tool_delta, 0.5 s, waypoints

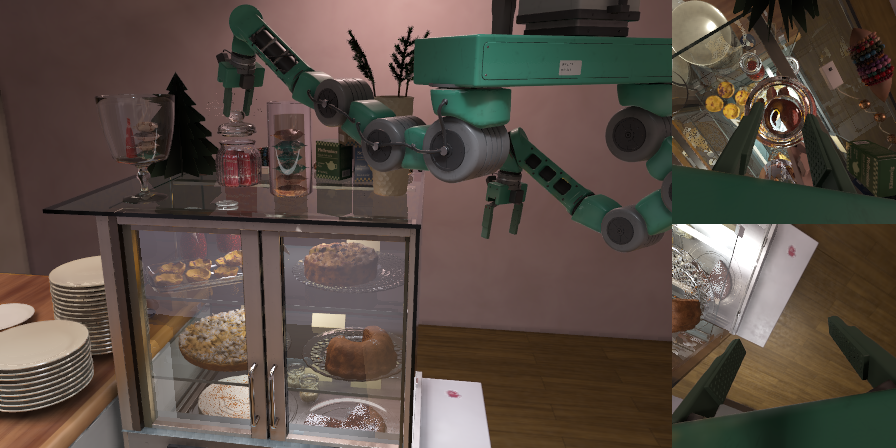R 457 452 1510, -8 100 2, 84 6 54, 104. L -271 129 1548, -22 92 31, 81 0 58, 46. Base. Camera 1081, 0 27 96, 100 0 0

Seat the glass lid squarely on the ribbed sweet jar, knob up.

R500500500 L494501508500501500488 B500500500
